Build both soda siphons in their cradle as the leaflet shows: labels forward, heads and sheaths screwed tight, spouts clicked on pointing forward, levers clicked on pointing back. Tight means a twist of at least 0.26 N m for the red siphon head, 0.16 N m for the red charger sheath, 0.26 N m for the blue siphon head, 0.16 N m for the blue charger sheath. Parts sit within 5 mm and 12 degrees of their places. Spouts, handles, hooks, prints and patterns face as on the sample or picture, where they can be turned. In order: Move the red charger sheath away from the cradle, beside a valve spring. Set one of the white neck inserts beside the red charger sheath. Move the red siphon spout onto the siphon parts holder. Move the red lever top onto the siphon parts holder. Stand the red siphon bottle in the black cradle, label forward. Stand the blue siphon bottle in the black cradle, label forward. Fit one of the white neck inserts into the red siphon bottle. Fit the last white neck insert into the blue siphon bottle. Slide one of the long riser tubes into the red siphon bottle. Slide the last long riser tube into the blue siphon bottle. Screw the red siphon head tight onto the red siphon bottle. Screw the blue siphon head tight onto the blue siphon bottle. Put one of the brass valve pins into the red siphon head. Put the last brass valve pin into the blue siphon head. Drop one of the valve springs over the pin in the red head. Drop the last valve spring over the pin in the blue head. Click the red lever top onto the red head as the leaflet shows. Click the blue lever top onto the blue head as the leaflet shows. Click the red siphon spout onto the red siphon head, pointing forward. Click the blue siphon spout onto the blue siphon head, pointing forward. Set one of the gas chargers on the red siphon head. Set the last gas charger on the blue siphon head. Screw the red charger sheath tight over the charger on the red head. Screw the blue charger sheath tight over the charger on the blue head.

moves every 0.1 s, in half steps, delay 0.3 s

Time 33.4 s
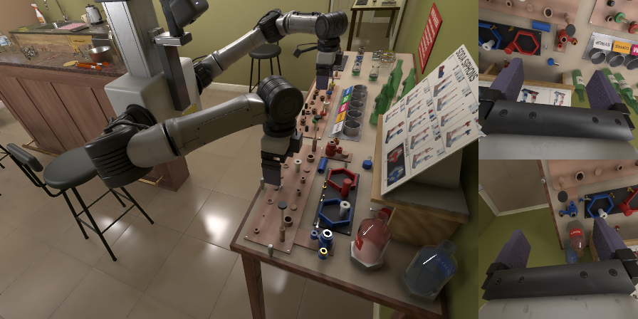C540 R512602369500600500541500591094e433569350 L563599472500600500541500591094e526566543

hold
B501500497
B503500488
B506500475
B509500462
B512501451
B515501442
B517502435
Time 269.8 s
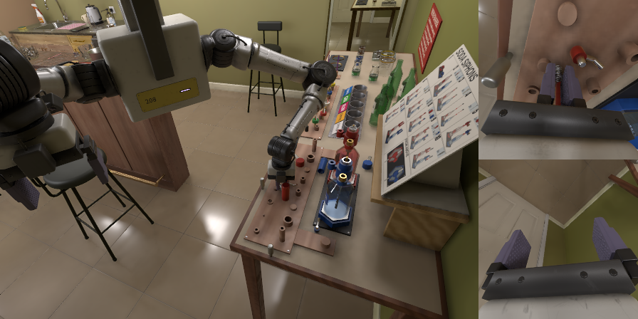C540 R423565325500600500590500544094e351532361 L520678425500600500599500484012e562602488

L500418511
L498406518
L500398519e514450521
L507394512e514448521
L522398496e509454514
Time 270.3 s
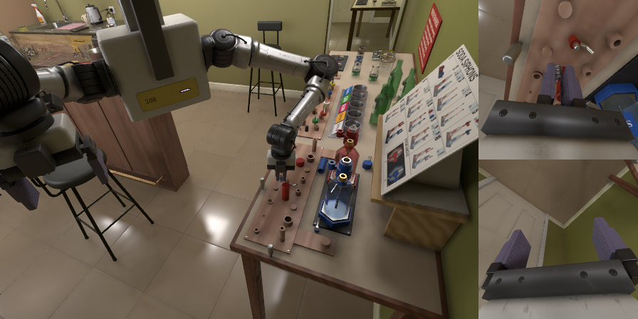C540 R423565325500600500590500544094e351532361 L520662427500600500599500484012e565594493

L539406477e508456504
L555418457
L565430445
L569442439
L570446436500498500500
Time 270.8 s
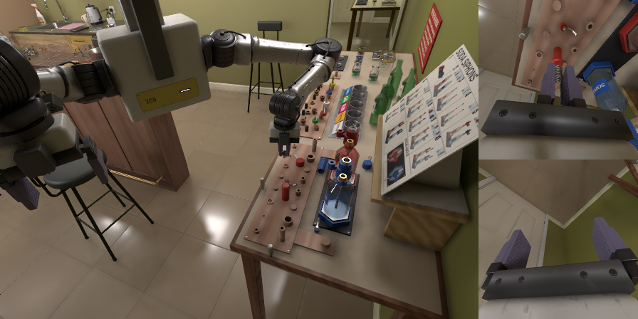C540 R423565325500600500590500544094e351532361 L526635426500600500599500484012e568581495

L572448434
L572450434
L570450434
L569452437
L562464443
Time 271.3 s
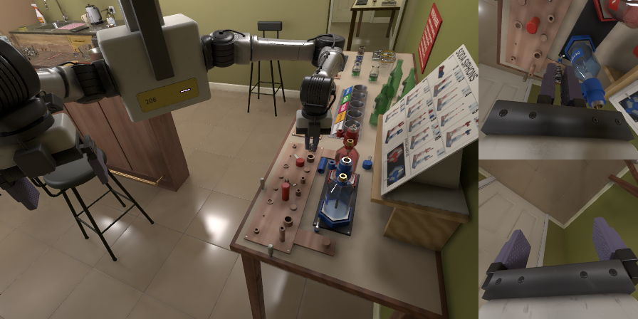C540 R423565325500600500590500544094e351532361 L545619408499600500599501485012e568577485

L553480453e492488460
L532500471e495490474
L514516486
hold
hold
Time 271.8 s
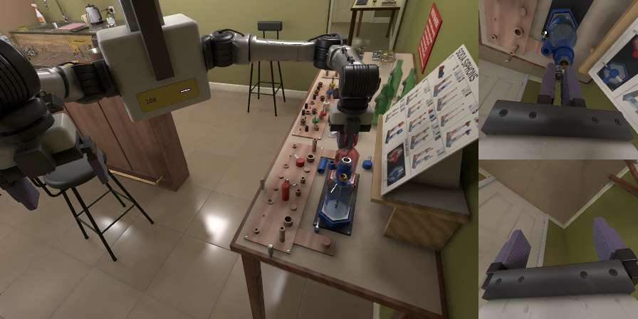C540 R423565325500600500590500544094e351532361 L561609394499600500599501485012e566574474

hold
L500502500
L500502500
hold
L500502500
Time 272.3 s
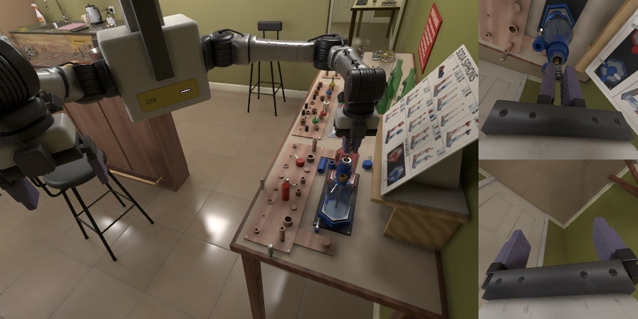C540 R423565325500600500590500544094e351532361 L562611393500600500599500485012e566574474

L497506499498500501500
L497512499
L497516499
L500522500
L500530500
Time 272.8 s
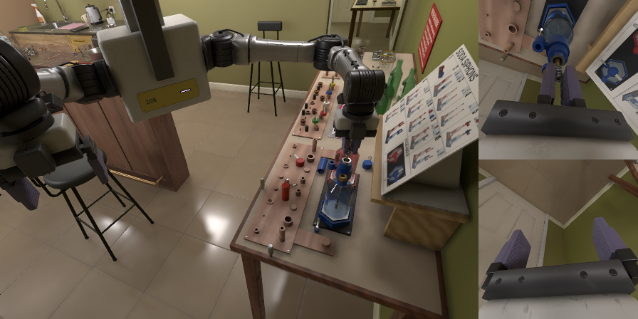C540 R423565325500600500590500544094e351532361 L562613392499600499599500485012e566575474

L500532500
L500524500
L500514500
hold
L500502500
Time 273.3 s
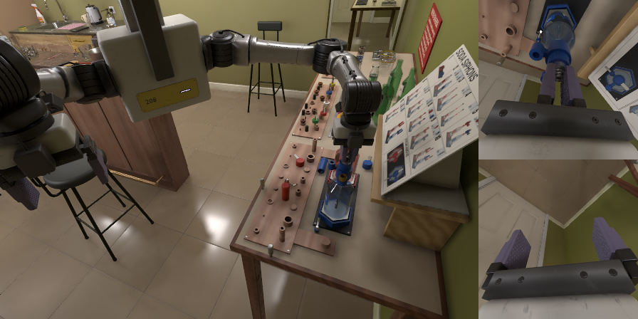C540 R423565325500600500590500544094e351532361 L562619392499600499599500485012e566577474

hold
hold
L500502500500500500513
hold
hold
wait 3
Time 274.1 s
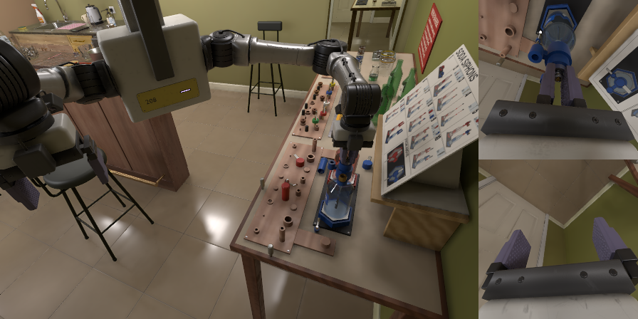C540 R423565325500600500590500544094e351532361 L562621392499600499599500485022e566578474

L500494500
L500484500
L499470503
L498456507
L494456525500496500522
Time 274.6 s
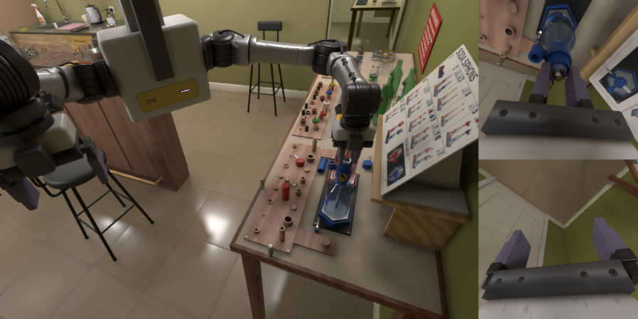C540 R423565325500600500590500544094e351532361 L562620392499600499599500485025e566578474

L488470549500492500500
L482496573500490500500
L478522585501488502500
L478544587503486501500
L479562582502486499500e503504578
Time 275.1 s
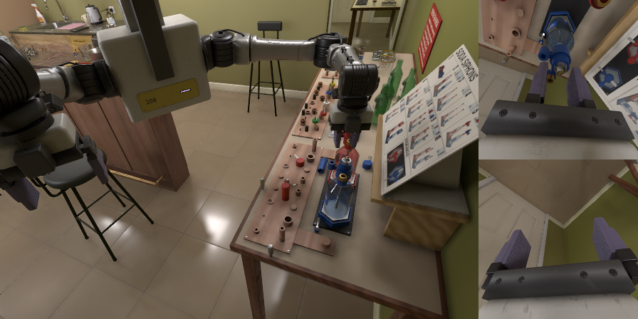C540 R423565325500600500590500544094e351532361 L559611402500600499599500490040e568575484

L479572576500486500500
L481576571501486502500
L482578568501486502500
L482578568500486500500
L482578568502486499500
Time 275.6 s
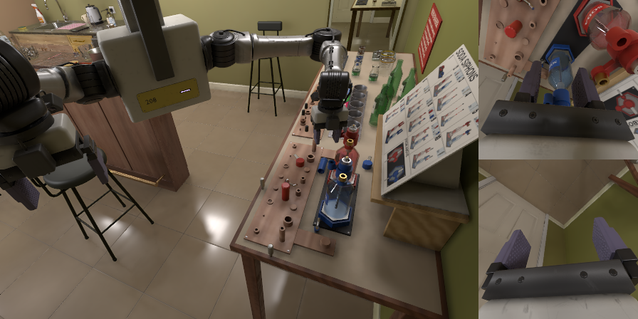C540 R423565325500600500590500544094e351532361 L553628424500600499600500503047e568577505

L482578568502488499500
L482578568500488500500
L482578568500486500500
L481576566500486500500
L482576562500488500500
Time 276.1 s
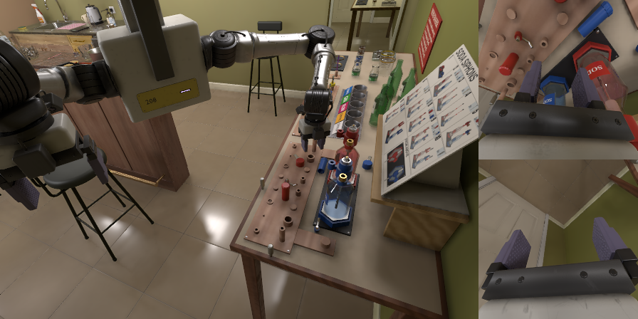C540 R423565325500600500590500544094e351532361 L549647441500600500599500514047e566579516

L485572552500490500500
L490564538500492500500
L496550523
L497536510500498500500
L499520503
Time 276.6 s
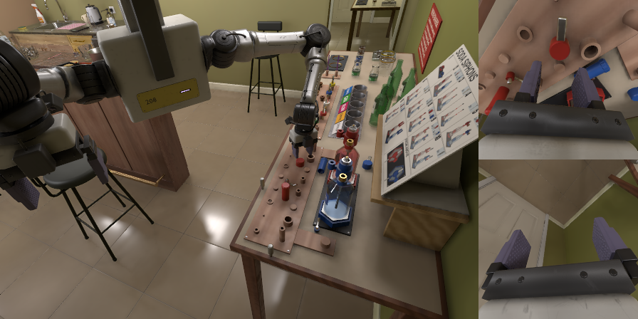C540 R423565325500600500590500544094e351532361 L544668457500600500597500526047e564580525

hold
hold
hold
hold
hold
L502500499
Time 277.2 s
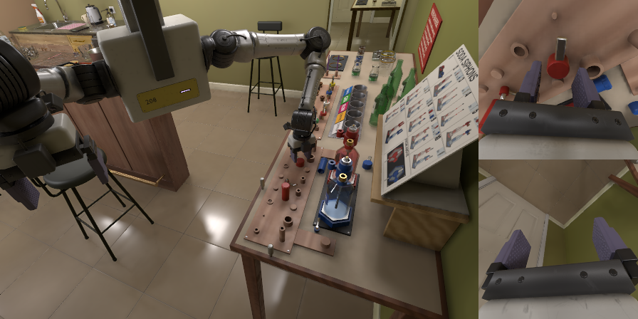C540 R423565325500600500590500544094e351532361 L544674459500600500596500527047e564582524

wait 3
L499506498501500502500
L499514498
L497524499
L498528501
L500526500
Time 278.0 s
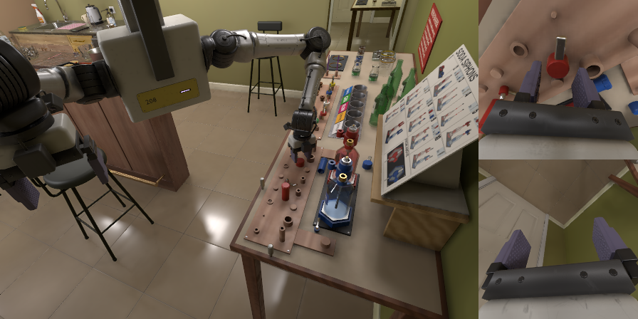C540 R423565325500600500590500544094e351532361 L544675459500600500596500527047e564583524

L500518500
L500510500
hold
hold
L500500500500502500480
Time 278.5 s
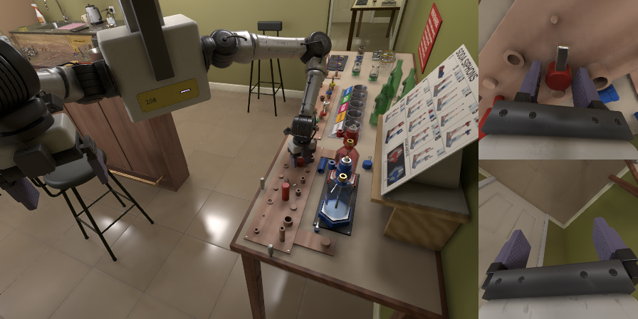C540 R423565325500600500590500544094e351532361 L544681459499600500596500527047e564586521

hold
hold
hold
hold
hold
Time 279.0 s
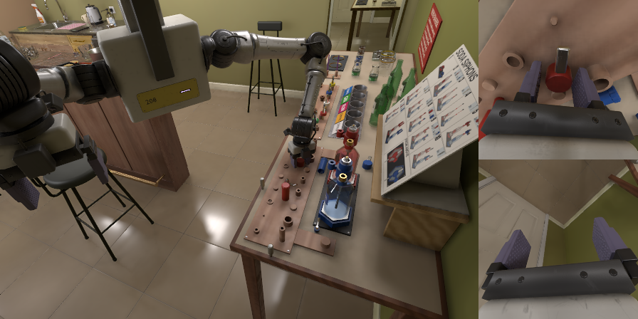C540 R423565325500600500590500544094e351532361 L544682459500600500596500526047e564586521

hold
hold
L500488500
L500474500
L504456499500508500500
L507442495500518500500
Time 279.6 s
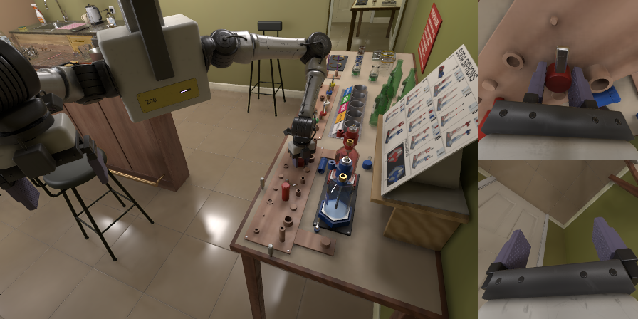C540 R423565325500600500590500544094e351532361 L544682459500600500596500526034e564586521

L510436492500538500500
L515436488500558500500
L518434485500568500500
L520434484500572500500
L520432484500572500500
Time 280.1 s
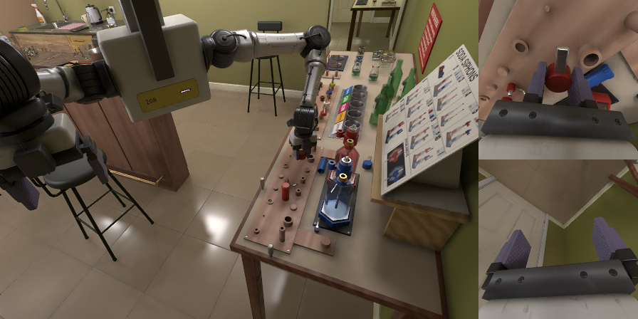C540 R423565325500600500590500544094e351532361 L545669458500600500599500511034e564580525

L520432484500572500500
L519432482500574500500
L519432482500574500500
L520432484500574500500
L518434485500574500500
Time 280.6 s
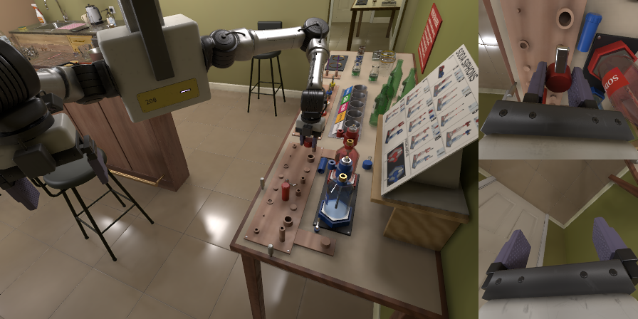C540 R423565325500600500590500544094e351532361 L551649453500600500581500442034e563574529

L518434485500574500500
L520432484500574500500
L520432484501574502500
L521432482501574502500
L529434475500572500500e509494478
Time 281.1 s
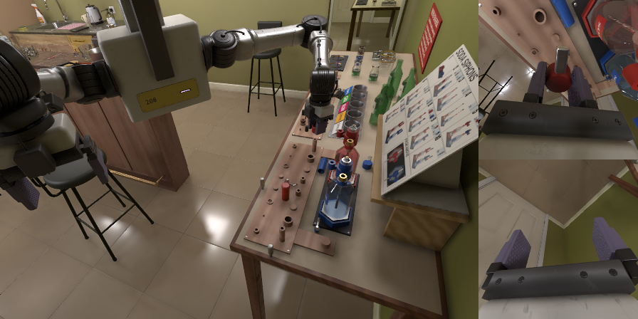C540 R423565325500600500590500544094e351532361 L556630449500600500524500403034e563572529

Re500496500 L541438466500568500500e511494466
L559454451500550500500
L570476441500530500500
L567500444499514498500
L556516454
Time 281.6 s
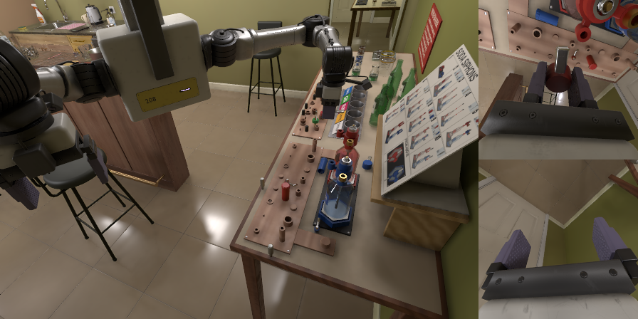C540 R423565325500600500590500544094e351531361 L563614443499600501464500407034e565570524

L533524473
L515524488
L505516496
hold
hold
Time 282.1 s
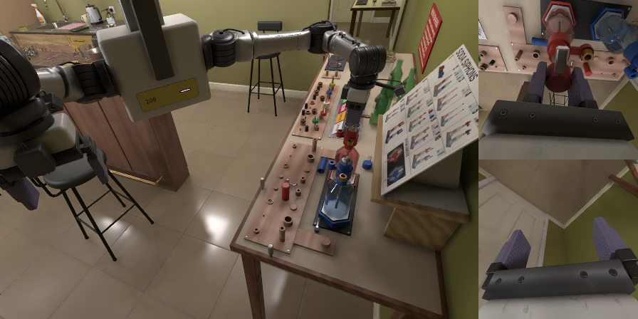C540 R423565325500600500590500544094e351532361 L578613431499600501451501413034e568573511

hold
hold
hold
L501502502
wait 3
L498502501498502501490
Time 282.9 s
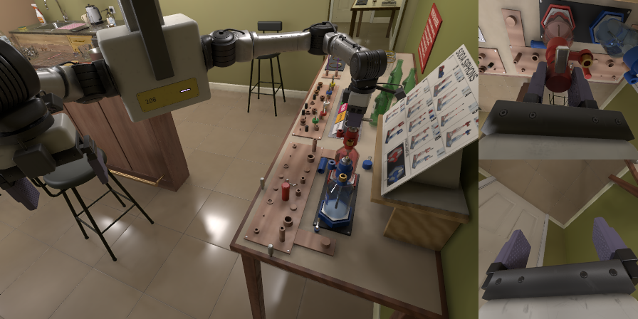C540 R423565325500600500590500544094e351532361 L579615430500600501452501412034e568574511

L496506501
L496510501501502502500
L498512501
L500514500
L500516500
L500516500
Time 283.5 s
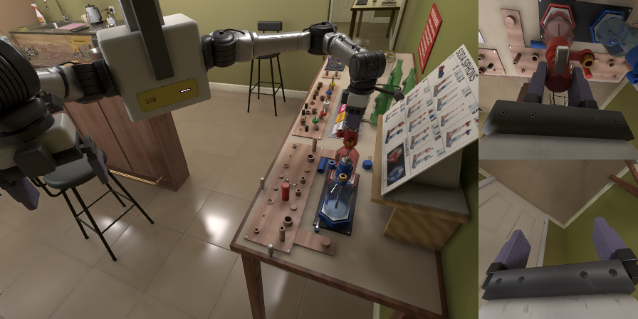C540 R423565325500600500590500544094e351532361 L578617431499600500451500413034e568574511

L500516500
L500516500
L500516500
L498520501
L496526501
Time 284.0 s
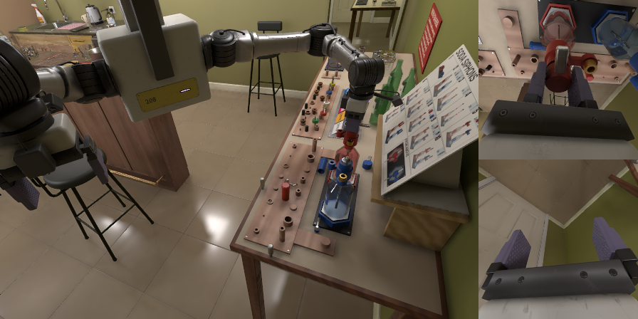C540 R423565325500600500590500544094e351532361 L578621430499600500451500413034e568575511

L496532501
L496536501
hold
hold
L496528501
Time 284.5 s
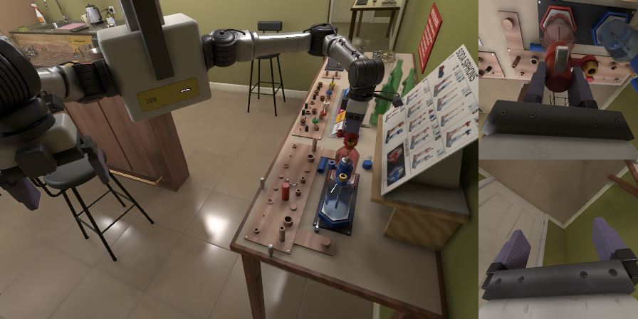C540 R424565325500600500590500544094e351531361 L579621430500600500451500413034e568575511

L496518501
L496508501
L496500501
L496498501
hold
hold
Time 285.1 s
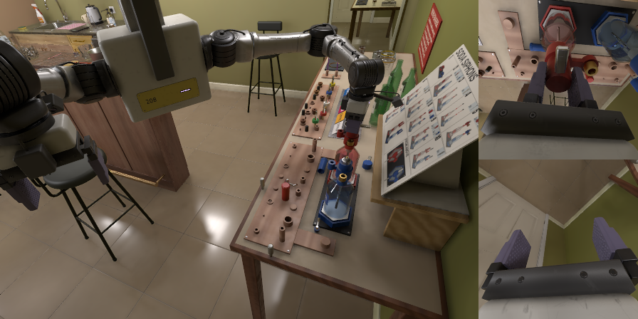C540 R423565325500600500590500544094e351532361 L578621430500600500451500413034e568575511

hold
L500498500501500502514
hold
hold
hold
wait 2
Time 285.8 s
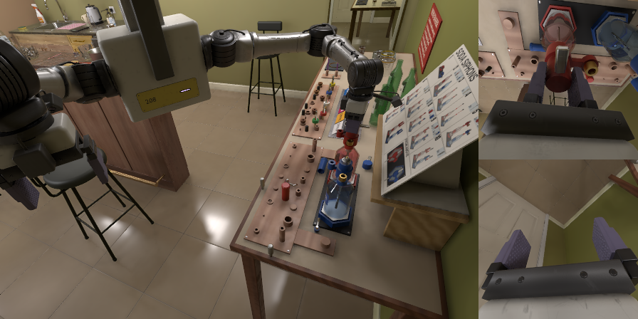C540 R423565325500600500590500544094e351531361 L578621431500600500451500413034e567575511

L498498501
L500490500
L500478500
L500460500
L500446500e502482499
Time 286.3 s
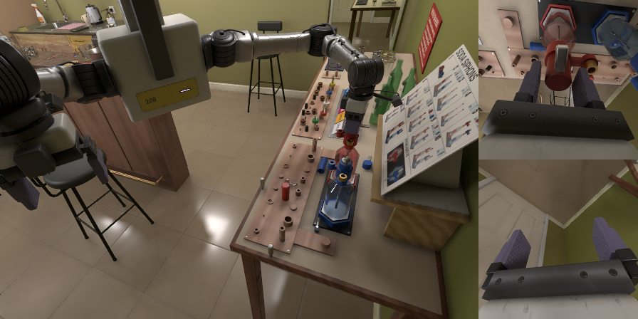C540 R423565325500600500590500544094e351532361 L578620431499600500451500413048e568575511

L502454499
L502470499
L500486500
hold
hold
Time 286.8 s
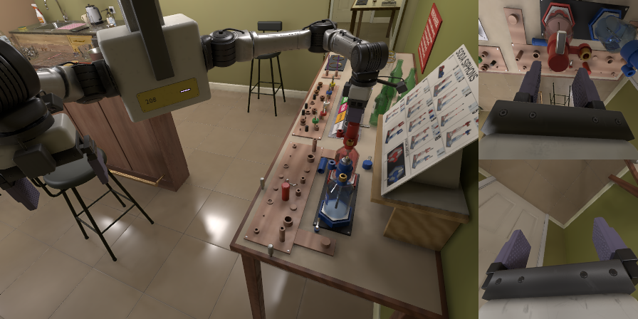C540 R423565325500600500590500544094e351532361 L578609430499600500451500413048e568572511

hold
B501501503
B502502513
B504503528
B506505542
L500500500 B508507553
